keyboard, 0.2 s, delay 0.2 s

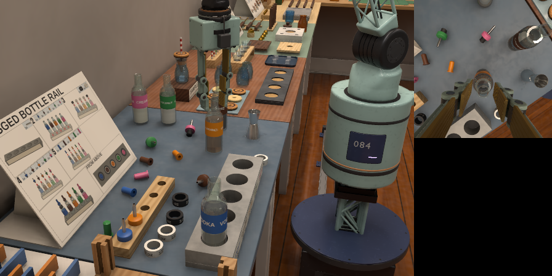R 21 493 1255, 0 100 1, 87 0 49, 49. Base. Camera 665, 0 44 90, 100 0 0

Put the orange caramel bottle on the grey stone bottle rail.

-
